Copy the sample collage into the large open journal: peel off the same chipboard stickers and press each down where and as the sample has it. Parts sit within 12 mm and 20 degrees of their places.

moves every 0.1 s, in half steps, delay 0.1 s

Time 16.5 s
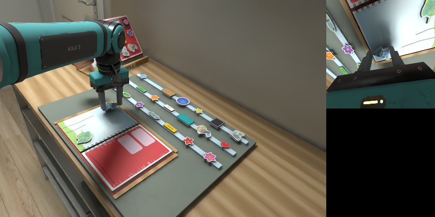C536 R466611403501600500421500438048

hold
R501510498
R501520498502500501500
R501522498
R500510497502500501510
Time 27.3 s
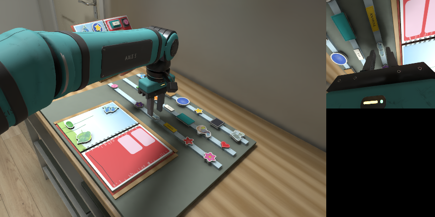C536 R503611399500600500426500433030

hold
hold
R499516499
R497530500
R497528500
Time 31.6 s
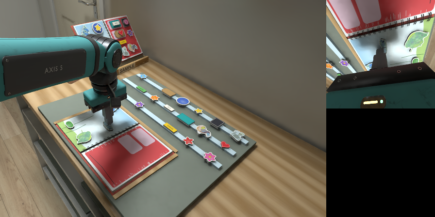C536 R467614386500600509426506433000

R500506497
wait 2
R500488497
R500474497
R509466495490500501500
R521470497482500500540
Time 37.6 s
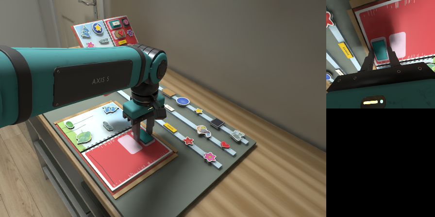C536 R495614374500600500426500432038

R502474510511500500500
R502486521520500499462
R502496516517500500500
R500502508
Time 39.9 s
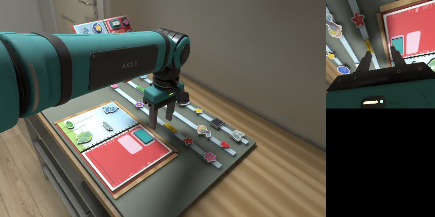C536 R513607382499600500426500432054

R630500540
R629498538
R629500538
R623506536
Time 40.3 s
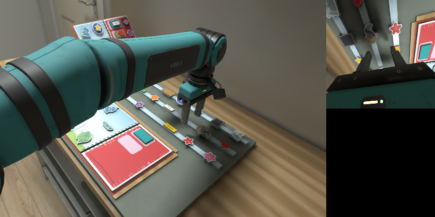C536 R537607390499600500426499432054

R613516532
R586520526501498499500
R559520517
R528512508
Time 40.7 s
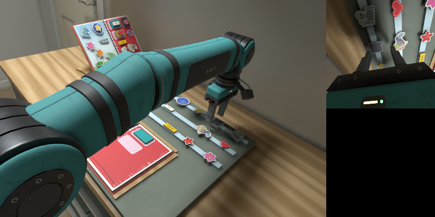C536 R555610395499600500427500432054

hold
R501498499
hold
hold
R497514500
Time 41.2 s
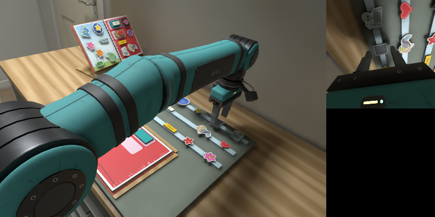C536 R556611395500600501427500432054

R496528502499500499500
R496528502
hold
hold
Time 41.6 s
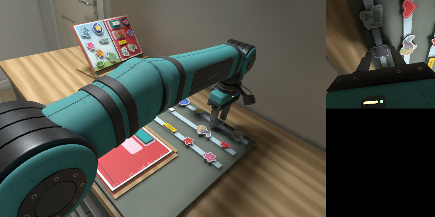C536 R556616396500600500427500432054

hold
R499496499500500500460
R500498497500500500460
R500498497500500500460
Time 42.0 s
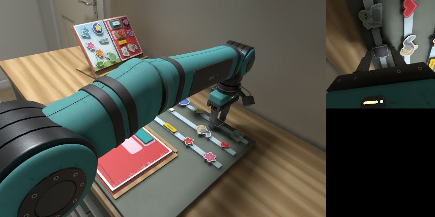C536 R556616396500600500427500432041

R500498500500500500490
R500492500500500500490
R499482499500500500490
R494472495
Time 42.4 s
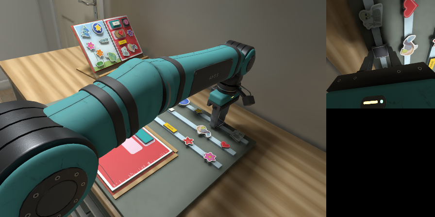C536 R556615396500600500427500432041

R487464491
R469462480
R448464465
R424472449
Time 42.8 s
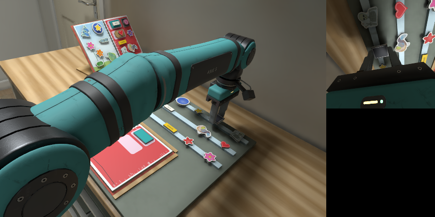C536 R551609393500600500427500432041

R407482436
R395492428
R392496425
R390498424
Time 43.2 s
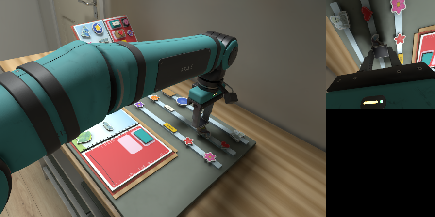C536 R533607380501600500427500432041

R392498425
R393500427
R399508432
R414514443
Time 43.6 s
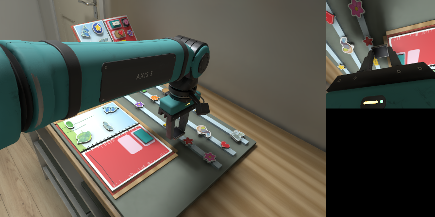C536 R513608367501600500427500432041

R437518456
R462514473
R482506487
hold
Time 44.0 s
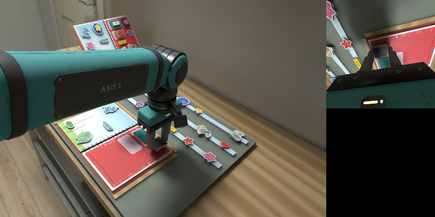C536 R505611362500600500427500432041

hold
hold
R499512499
R500524497
R500524497
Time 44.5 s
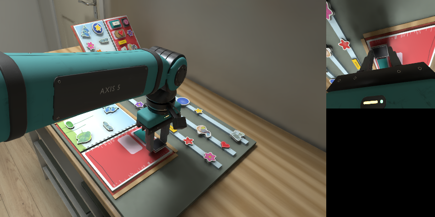C536 R505612361500600500427500432041

R500512497503500500510
R499504499503500500507
R499498499
R499486499
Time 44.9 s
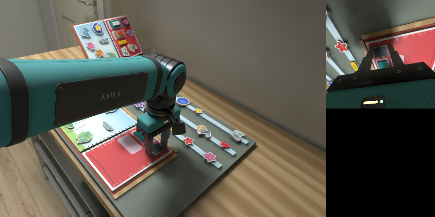C536 R505615361500600501427500432048

R499474501
R500476511510500498500
R501486523520500499460
R502496518518500498460
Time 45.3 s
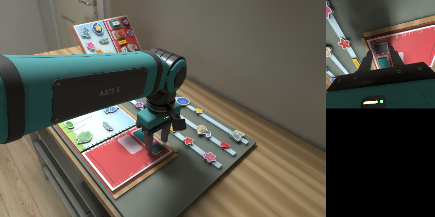C536 R505612363500600506427504432026

R500500508510500499474
R498504501503500500500
R499504498
R499504498
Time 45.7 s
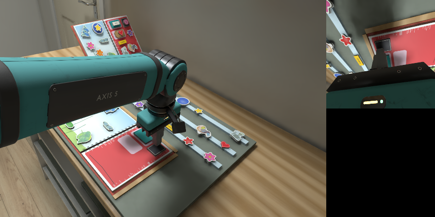C536 R505612365500599510427507432000

R499504498
R499504498
R499504498
R500504497
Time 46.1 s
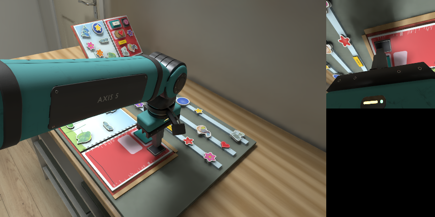C536 R505614365500599510427507432000

R499506498
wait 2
R499488498
R500472497497500500500
R509466498490502501500
R523472499482504500540
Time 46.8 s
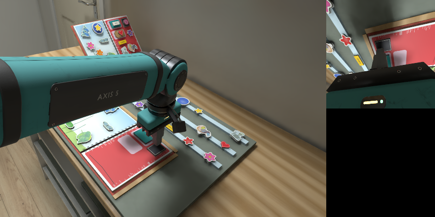C536 R505611365500600509427506432000

R552478507483506502540
R578480516490508501540
R607484523497512500536
R626492529500514500500
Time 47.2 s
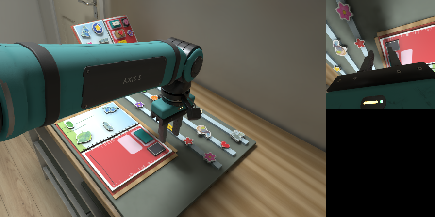C536 R518607367500600500423500436057

R637498533500516500500
R640498534501516498500
R638498534500516497500
R635498532500516497500
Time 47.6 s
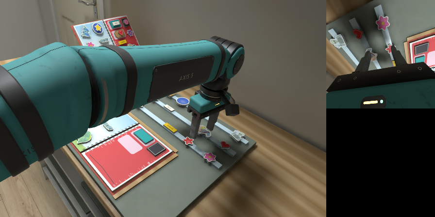C536 R541607373499600500418500443057

R631506532499516497500
R619516529501514498500
R592522522501510498500
R563520515501506498500
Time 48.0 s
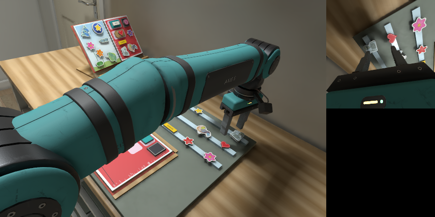C536 R566609380500600500412500452057

R531512506501504498500
hold
R500500500
hold
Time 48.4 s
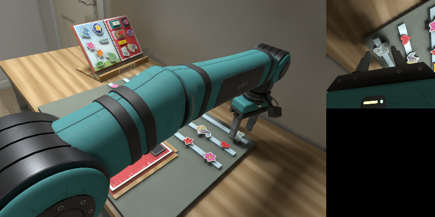C536 R570611380500600501411500454057

hold
hold
R498496499
hold
R497496501
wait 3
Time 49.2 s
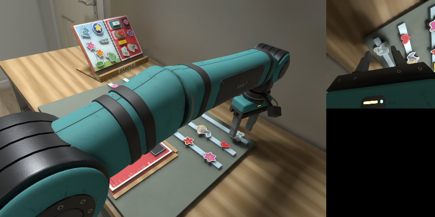C536 R570611381500600501411500453057

R496514498497500501500
R496530498497498501500
R496530498
R498512499500498500460
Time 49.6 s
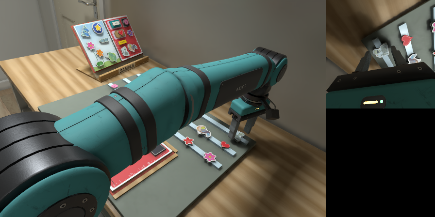C536 R570615381500600499412499453057

R498498499500500500460
R498496499500500500460
R498496499500500500490
R498496499500500500490
R498488499500500500490
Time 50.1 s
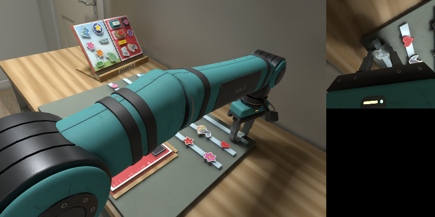C536 R570616381500600499412499453044

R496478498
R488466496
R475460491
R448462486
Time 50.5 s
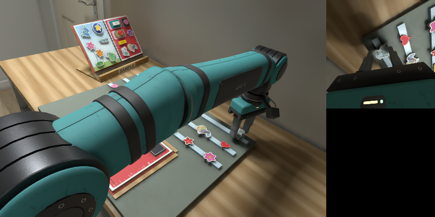C536 R568611380500600499412499453044

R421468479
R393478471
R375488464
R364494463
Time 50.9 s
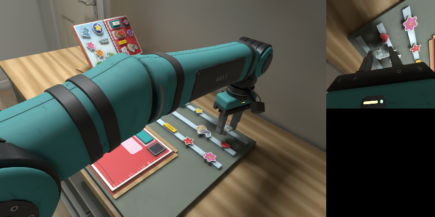C536 R551607376500600499412500453044

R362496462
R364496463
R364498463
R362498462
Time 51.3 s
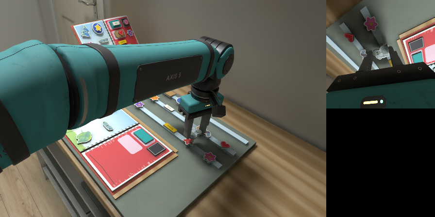C536 R526607369500600499412500453044

R362498462
R363496461
R365496462502502501500
R365496462
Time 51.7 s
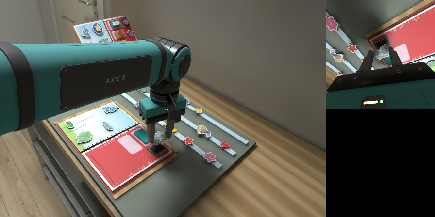C536 R503607363500600499412500453044

R364498462
R371504463
R382512466
R408516473
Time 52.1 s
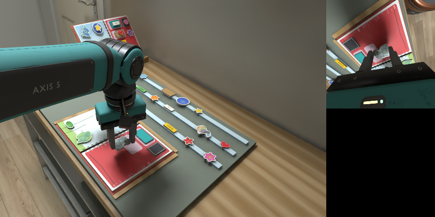C536 R479608356501600500412501453044

R437516483
R467510490
R487504495
hold
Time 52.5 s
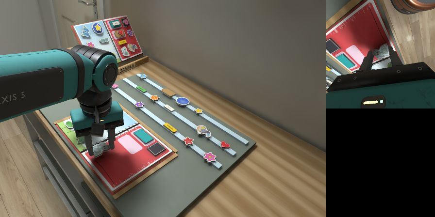C536 R468610353500600500412500453044

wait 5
R501498498
hold
hold
hold
R499512497
R499524497
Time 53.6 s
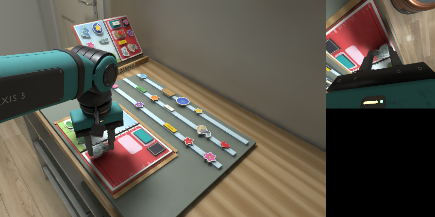C536 R468611353500600500412500453044

R499526497500498500500
R499514497500498500510
R499504497500500500507
R499498497
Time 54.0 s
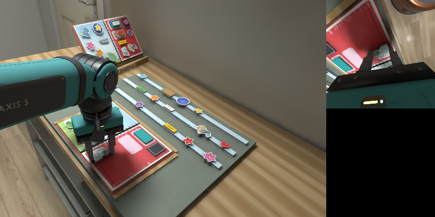C536 R468615353500600500412500453054

R499486497
R500474500503500499500
R500476513511500497500
R500486525519500494460
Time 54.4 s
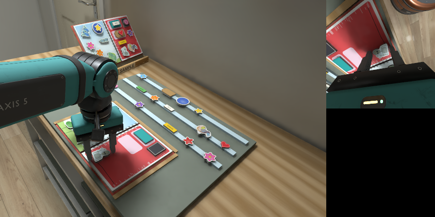C536 R468613353500600500412500453051

R500496521516500495460
R501500510509500496471
R502504501
R501506498
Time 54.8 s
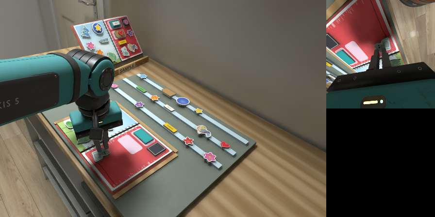C536 R468612357503600509412506453000

R499506497
R499504497
R498504499
R498504499
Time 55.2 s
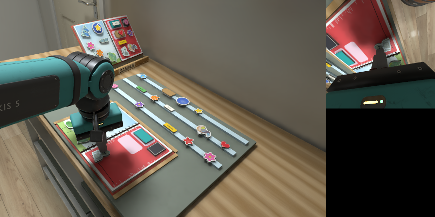C536 R468613357503600509412507453000

R499504497
R499506497
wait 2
R499488497
R501472498499500502500
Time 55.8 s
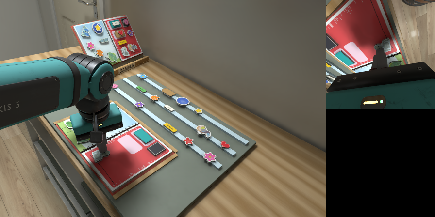C536 R468613357503600509412507453000

R506466502491500503500
R515472510481502507540
R533478534482504505540
R551480556491508504540
